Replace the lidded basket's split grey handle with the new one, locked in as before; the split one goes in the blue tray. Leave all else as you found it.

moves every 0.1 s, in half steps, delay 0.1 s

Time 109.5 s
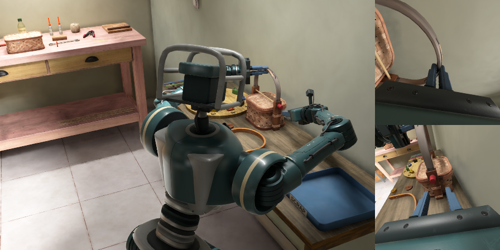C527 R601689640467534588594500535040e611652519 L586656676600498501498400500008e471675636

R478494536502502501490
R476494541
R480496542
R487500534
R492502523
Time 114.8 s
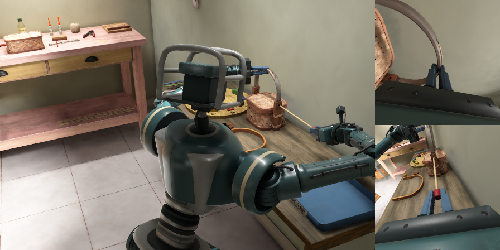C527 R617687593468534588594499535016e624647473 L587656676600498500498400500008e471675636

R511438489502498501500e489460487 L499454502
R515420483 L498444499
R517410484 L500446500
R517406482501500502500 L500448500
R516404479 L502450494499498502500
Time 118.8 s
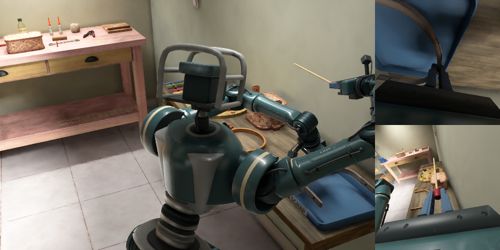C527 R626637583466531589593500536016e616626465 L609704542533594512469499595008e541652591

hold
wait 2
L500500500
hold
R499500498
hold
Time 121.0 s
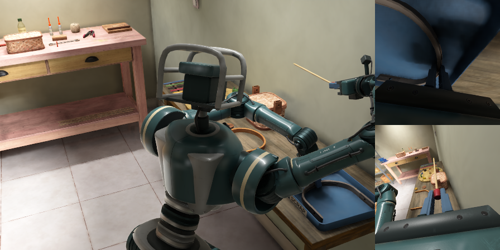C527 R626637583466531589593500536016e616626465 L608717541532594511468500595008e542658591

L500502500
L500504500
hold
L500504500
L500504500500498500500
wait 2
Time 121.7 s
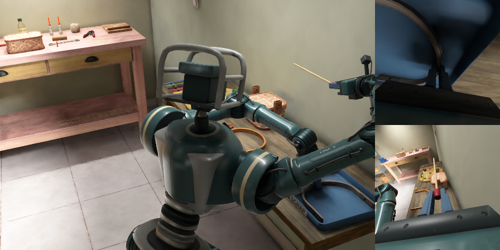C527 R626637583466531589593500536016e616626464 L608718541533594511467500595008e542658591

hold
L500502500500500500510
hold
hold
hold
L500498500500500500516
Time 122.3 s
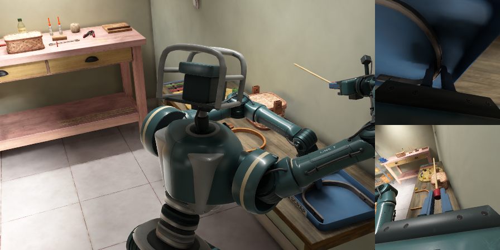C527 R626637583466531589593500536016e616626464 L608718541533594511467500595018e542658591

L500488500
L499474502
L497456505499502502500
L494444513501506502500
L487450534503518505500
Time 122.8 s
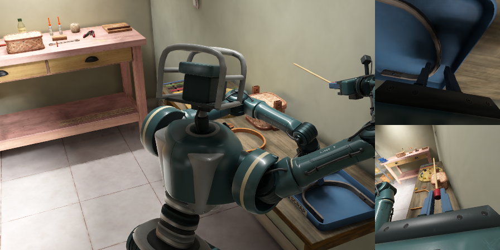C527 R626637583466531589593500536016e616626464 L608709542532594511469499595034e541654593

L479464554502528507500
L475474572502532507500
L472478575502534509500
L472482575504536509500
L472484575504536509500
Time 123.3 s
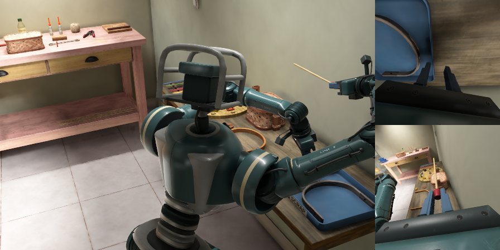C527 R626637583466531589593500536016e616626464 L601702560528596505498496600034e530651608

L471488577504536509500
L471490577504536509500
L471492577504536509500
L471494577504536509500
L471496577504536509500
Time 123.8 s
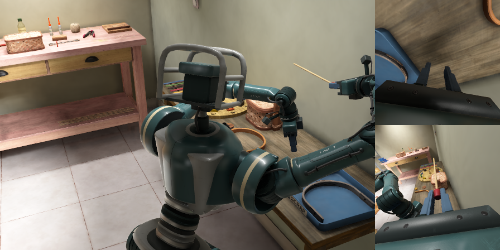C527 R626637583466531589593500536016e616626464 L593699581521598500531493595034e518652620

L471498577504536507500
L471502577504536507500
L471504577504534509500
L471506577504536509500
L471508577504536509500
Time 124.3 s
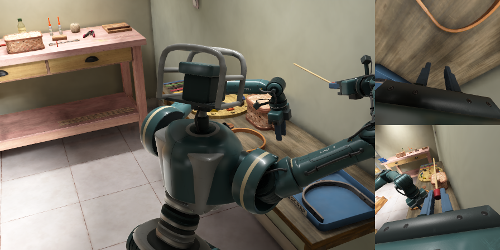C527 R626637583466531589593500536016e616626464 L585700602513599497561494579034e508654627

L471512579504536509500
L471514579504536507500
L471516577504536507500
L471518577506536508500
L472520575506534510500
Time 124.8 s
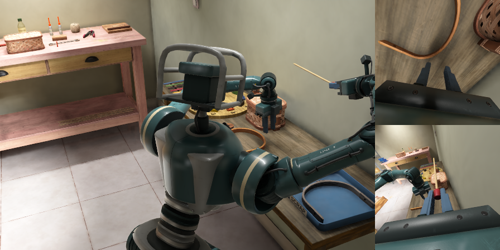C527 R626637583466531589593500536016e616626464 L577704623505600498584497555034e500657630

L475520570504532507500
L482514553503524505500
L487508534501516504500
L494504515
hold
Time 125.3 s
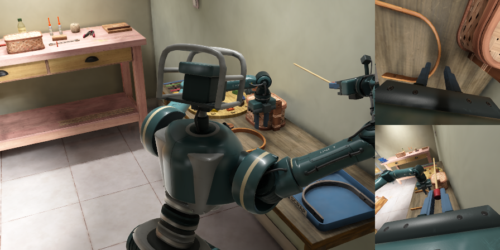C527 R626637583466531589593500536016e616626464 L573707635500600499593500538034e498658631

hold
hold
L502512501502500501490
L502526501
L502540501
L502546501
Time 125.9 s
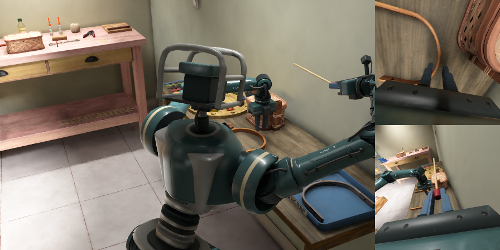C527 R626637583466531589593500536016e616626465 L573712635500600501593500538024e499660631

L502542501
L502532501e500510500
L502518501e498500499
hold
L500500500
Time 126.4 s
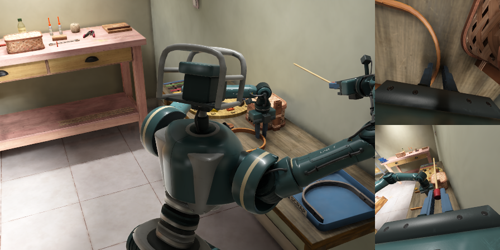C527 R626637583466531589593500536016e616626465 L574719635500600500593500538024e499663631

L500500500500502500476
hold
hold
hold
hold
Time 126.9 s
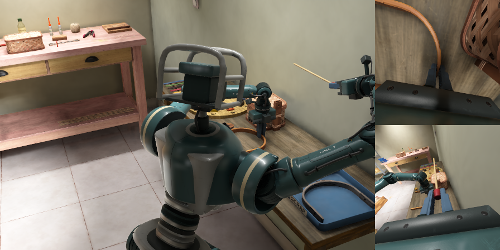C527 R626637583466531589593500536016e615626465 L574719635500600500593500537008e499663631

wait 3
L500486500
L500472500
L500452500501500498500
L499438502502500494500
L499426510504500486500
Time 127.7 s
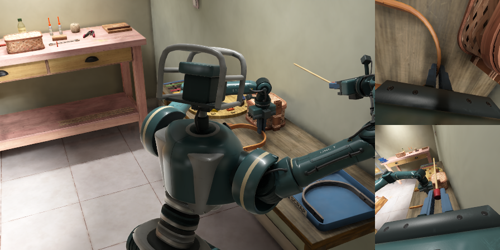C527 R626637583466531589593500536016e616626465 L574710635502600501593498537008e498659632

L502424517508500477500
L503422521512500470500
L502418523513500468500
L501418527513500466500
L500418529514500464500
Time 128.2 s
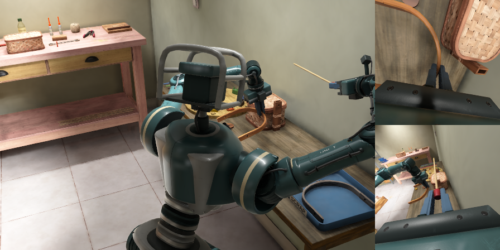C527 R626637583466531589593500536016e616626465 L574689641528595511589470535008e486653634

L500418529514500464500
L502416530514500464500
L504418532513502466500
R500502500 L503420534513502466500
R498510501 L505424536514500464500
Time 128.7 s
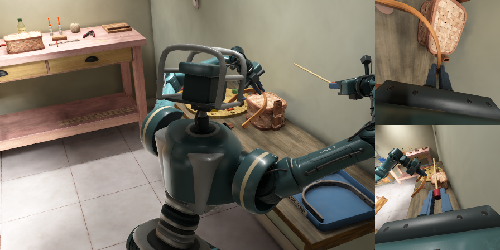C527 R626637583466531589593500536016e616626464 L575667650557579522574439528008e474651635

R497522505 L509426538514500464500
R494544509 L511430538514500464500e475498500
R489566511 L512436539513500466500
R486582515 L514442539514500464500
R485590519498500499500 L516448540514500464500
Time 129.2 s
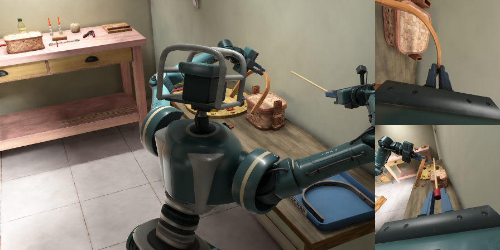C527 R623650585466531589593500536016e618632465 L578648660579553531549415519008e467652635

R485596519 L518458540514500464500
R483596518498502499500 L521464539514500464500
R483596518e516540517 L521474539514500464500
R485594519e515542521 L521482539514500464500
R485586517 L523488539513500466500
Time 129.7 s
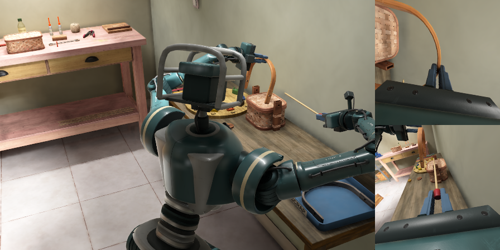C527 R619676591467532589594500535016e623643469 L583640670592520535519402507008e465658636

R488574513 L521490537513500468500
R491552510498502499500 L516492525509500475500
R494532507 L508496515506500485500
R496514501500500500500 L502496507502500492500
hold
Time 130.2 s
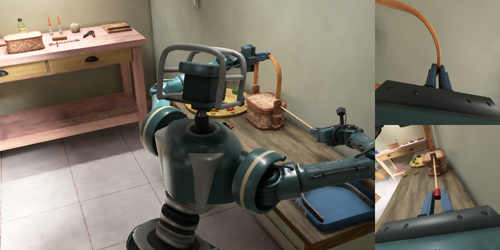C527 R617689593467533589594500535016e625650472 L587638676594500535501400500008e467663636

L500500500
hold
hold
L501504498
L502512499502502499500
L502516499
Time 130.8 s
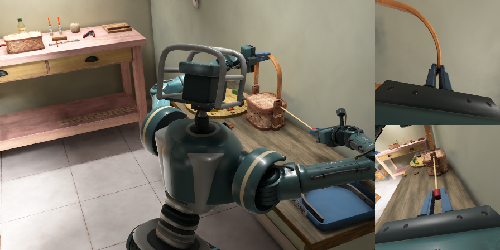C527 R617689593467533589594500535016e625650472 L587640676594499535500400499008e467664636

L500518500
L498516499
L500514500
hold
hold
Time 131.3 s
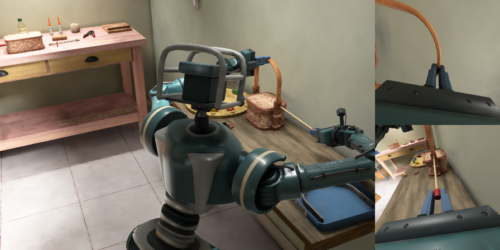C527 R617689593467533589594500535016e625650472 L587644676594500535500400499008e467666636

hold
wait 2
L500512500
L500526500
L499540502
L499544502
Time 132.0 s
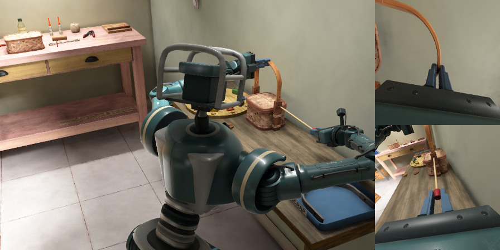C527 R617689593467533589594500535016e625650472 L587648676594499535499400499008e466668636

L500542500
L500534500
L500526500
L500518500
L502516499499500502500
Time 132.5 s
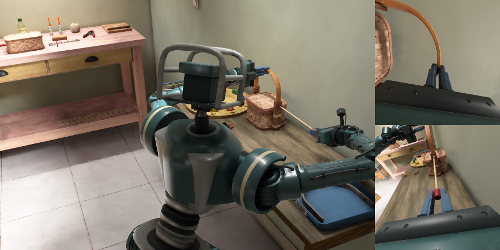C527 R617689593467533589594500535016e625650472 L586655676594498534499400499008e465673636

hold
hold
R501502511 L504518501
R499502518 L503518503
R499502520
R498500516
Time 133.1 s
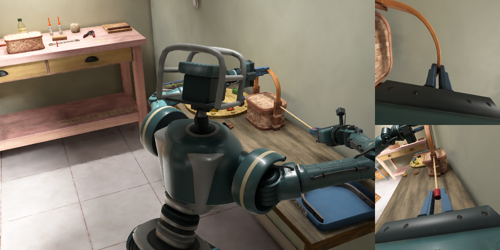C527 R617689595467533589594500535016e625651475 L586655676594498534498400499008e465673636

R496500515
R496500515
R496502515
R496502514
R497502512
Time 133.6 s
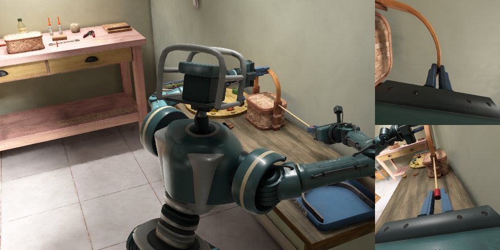C527 R615689598467532589594500535016e625651478 L586655676594498534498400499008e465673636

hold
hold
hold
R495502517
R490502530
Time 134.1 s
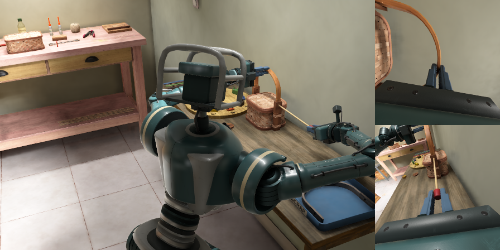C527 R615689600467532589594500535016e625651479 L586655676594498535498400499008e465673636

R482500553
R475500570
R468500582
R467500586
R467500586e473494584
